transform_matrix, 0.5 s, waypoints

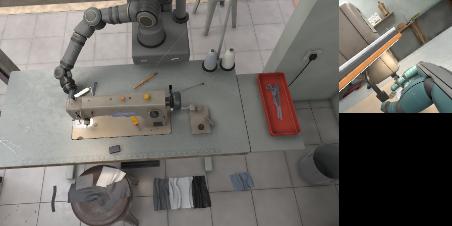R 408 -325 816, 42 89 -18, 89 -44 -10, 14, tips 12 20 105, 13 58 106, 5 37 63. Base. Camera 994 68 1942, -43 0 -91, 5 100 -2
matrix: 0.169 0.891 0.420 0.408 0.118 -0.442 0.889 -0.325 0.978 -0.101 -0.180 0.816; gripper: 0.014; thumb: 0.012 0.020 0.105; index: 0.013 0.058 0.106; middle: 0.005 0.037 0.063
base: 0.000 0.000 0.000

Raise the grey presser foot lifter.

matrix: 0.169 0.891 0.421 0.381 0.118 -0.442 0.889 -0.307 0.979 -0.100 -0.180 0.829; gripper: 0.015; middle: 0.005 0.037 0.062
